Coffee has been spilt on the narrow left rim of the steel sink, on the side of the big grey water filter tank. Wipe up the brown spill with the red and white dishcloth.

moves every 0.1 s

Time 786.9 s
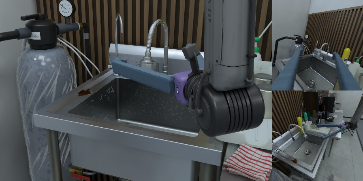C521 R513556463477507597596486524190e515444360

R500499500500500500495
R505499493498501500500
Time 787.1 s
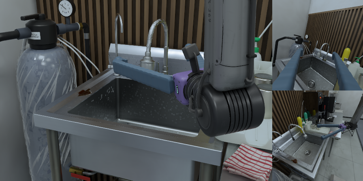C521 R513557463477507597596487524185e515444360

R514499483494503501492
R523500471489505502500
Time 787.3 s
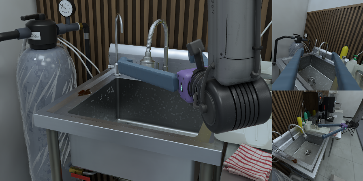C521 R517557458480512597597489522177e513441357

R530501464486507503492
R533503460484508504500
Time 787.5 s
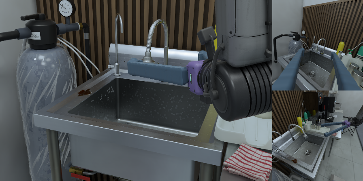C521 R524557449485522596598494517169e509433351

R533504460483508504492
R532504463482509503500
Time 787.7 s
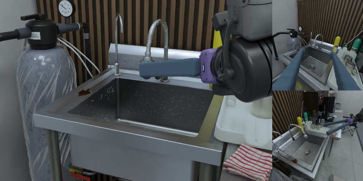C521 R531559441490534594599499511161e504425347

R531506465482509503492
R529507466483510504500
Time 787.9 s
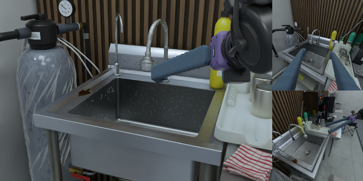C521 R538560433495545589600503504153e498417345

R528508467483510504491
R526508468483510503500
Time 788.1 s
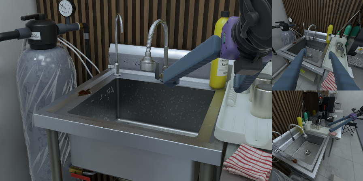C521 R544562426500555583600506496144e493411344

R525509470483511503492
R524511471484512503500
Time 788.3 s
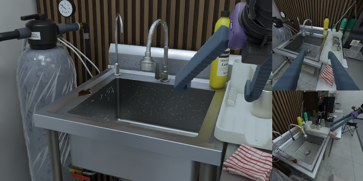C521 R550565419505565576599508487136e489406345

R523512473484512503491
R522513474484512503500
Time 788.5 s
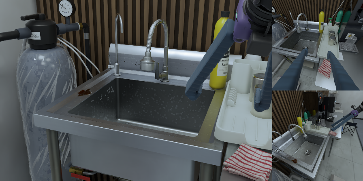C521 R555568413510573568597508477127e486402347

R521514475484512503492
R519515477484512503500
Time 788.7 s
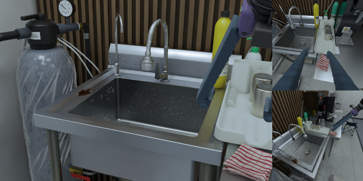C521 R559571408513580559594508468119e483399350

R518516478484513503491
R516518480484513503500
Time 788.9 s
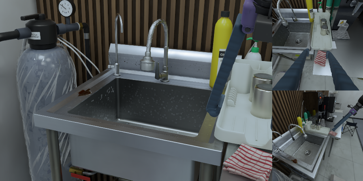C521 R563575403516586548590507458110e482398353

R515519481485513502495
R513516485487511501500
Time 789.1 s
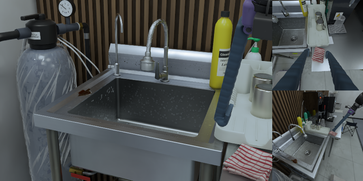C521 R567579399518591537586503449105e481398358

R508512489490508501500
R504507494494505501500
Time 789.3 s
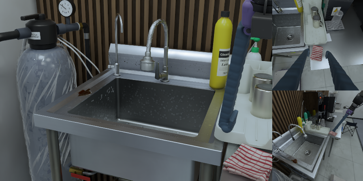C521 R568582397519593531583501445105e482398361

R501503498497502500500
hold
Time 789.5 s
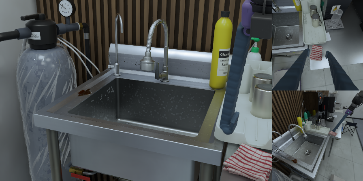C521 R569582397520594529583500444105e482398362

hold
hold
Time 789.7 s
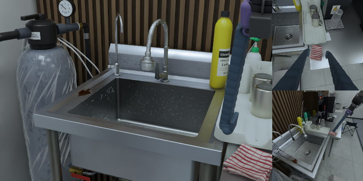C521 R568582397520594529583500444105e482398363

hold
hold
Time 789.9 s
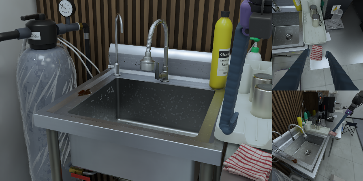C521 R568582397520594529583500444105e482398363

R500498499
hold
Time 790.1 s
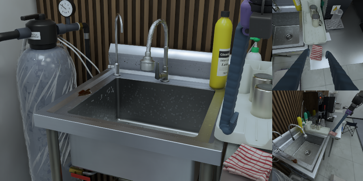C521 R568582397520594529583500444105e482398363

hold
R499500500500500500483
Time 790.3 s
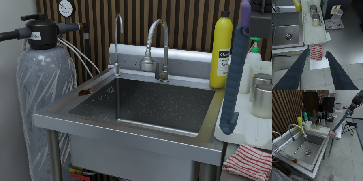C521 R568582397520594529583500444104e482398363

R499507502
R500516504500500500467
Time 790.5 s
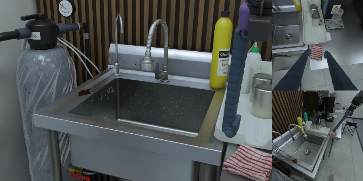C521 R568584398520594529583500444083e482399363

R500525506
R500530507500500500483
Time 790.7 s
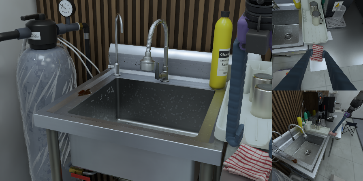C521 R568591399519594529583500444058e486402364

R500528506
R501524504
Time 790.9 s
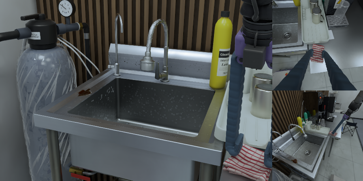C521 R568597401519594529583500444055e490406365

R500518502
R501513500
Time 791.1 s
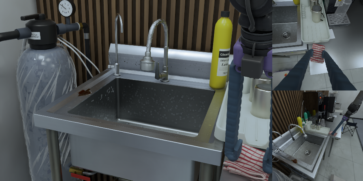C521 R569600401519594529583500444055e492409366

R500508500
hold
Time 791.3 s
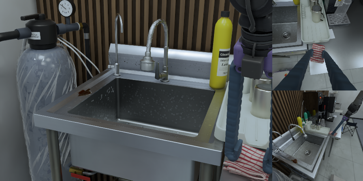C521 R569600401519594529583500444055e493409366

hold
R500504500500500500490
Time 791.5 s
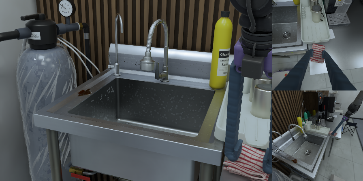C521 R569600401519594529583501444055e493409366

R500501500500500500490
R500501500500501499490
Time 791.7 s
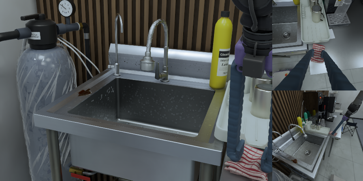C521 R569600401519594529583501444044e492409366

R500502500500500499490
R500502500500500500490
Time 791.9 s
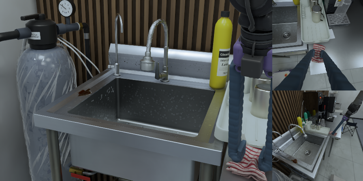C521 R569600401519594529583500444034e492409366

R500502500500500500490
R500502500500500499490
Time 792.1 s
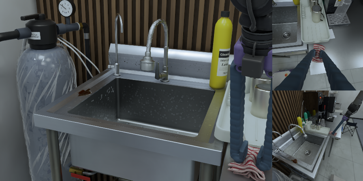C521 R569600401519594529583501444024e492409366

R499500500500500499490
R497490502500500500490
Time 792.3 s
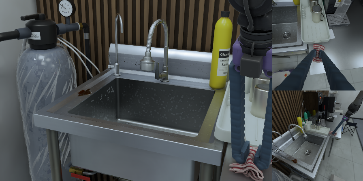C521 R568599401520594529583500444015e492409366

R494479506500500501492
R488466510500499501493
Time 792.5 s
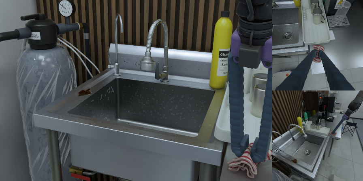C521 R567594403519594529583501444010e489406366

R482459514500498500495
R472464521500497501495
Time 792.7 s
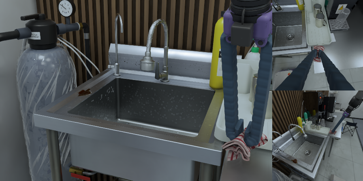C521 R562585406519594529584500445007e483399368

R465474527500497502500
R461486531500497503500
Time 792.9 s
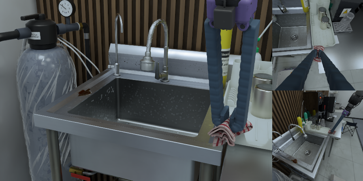C521 R554581413518594529585501447007e476394371

R458494533501496503500
R456499533501496503500
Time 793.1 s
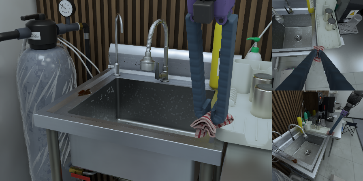C521 R544580420515594530586502449007e472391375

R457500533501496503500
R456500534501496503500
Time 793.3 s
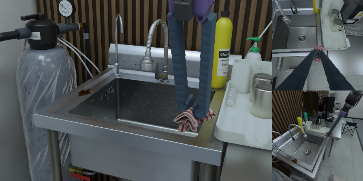C521 R535581428513594530587503451007e468389380

R457501534501496504500
R457501534501496504500
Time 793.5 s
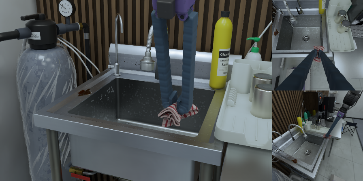C521 R525581435511595530588505453007e465388384

R457501533502496503500
R457501533502496503500
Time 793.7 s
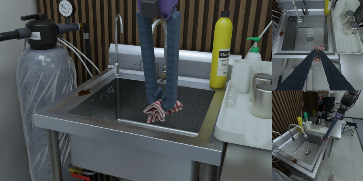C521 R516582443509595531589506455007e461386389

R456501533501496503500
R457502534501496503500
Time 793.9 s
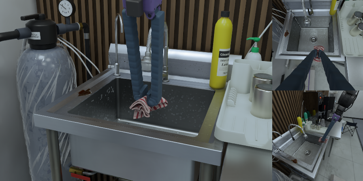C521 R506582450507595531590507458007e458386394

R457502534502496503500
R457503533502496504500
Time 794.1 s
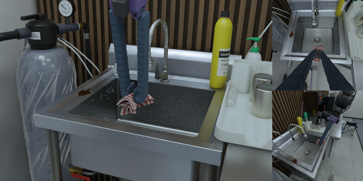C521 R496583458504595532591509460007e454385399

R457503533501496504500
R457503533501496503500
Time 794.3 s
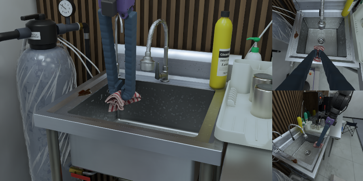C521 R487585465502595531592511462007e451386405

R457503533502496503500
R457503533502496503500
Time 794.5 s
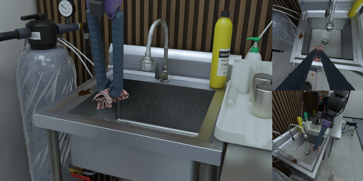C521 R477586473500595532593512465007e447386410

R458504533502496503500
R459504533502496503500
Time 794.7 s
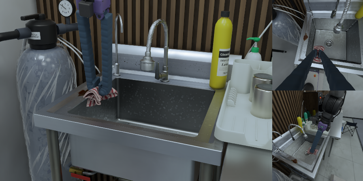C521 R468587480498595532593513467007e443387416

R462504530502496503500
R470502523501497503500
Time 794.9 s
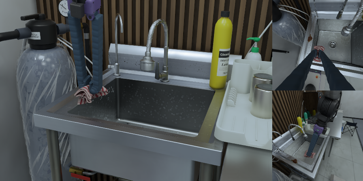C521 R460588487496595532594515469007e440388421

R479501516501498503500
R490499507
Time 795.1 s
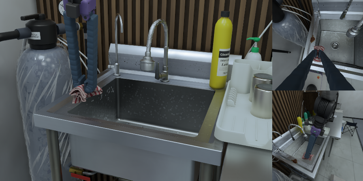C521 R456589489494595532594516470007e438388424

hold
R500497500502499501500
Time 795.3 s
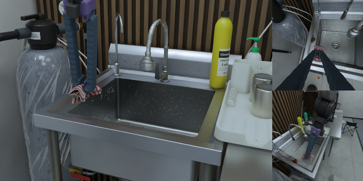C521 R456589490494594533594517470007e438389424

hold
hold
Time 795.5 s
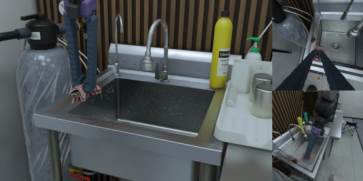C521 R456589490493594533594517471007e438389424

hold
hold
